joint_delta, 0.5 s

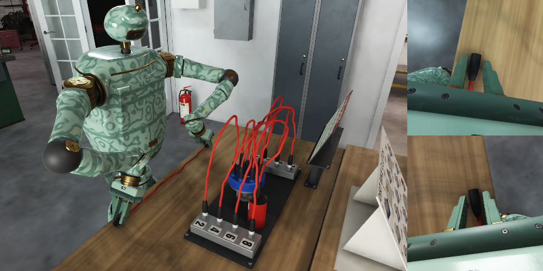R joints 85 52 -128 133 93 -122 46, 266 -346 19, -1 -58 -81, -100 1 1, 27. L joints 85 33 -126 129 105 -123 59, 276 259 19, 2 57 -82, 100 -1 1, 27. Torso joints 339. Base. Camera 897 -833 709, -45 77 -46, 87 50 -2

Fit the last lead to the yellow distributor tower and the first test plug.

R492497502490493507492473 L491496500490492503496473 B500500500
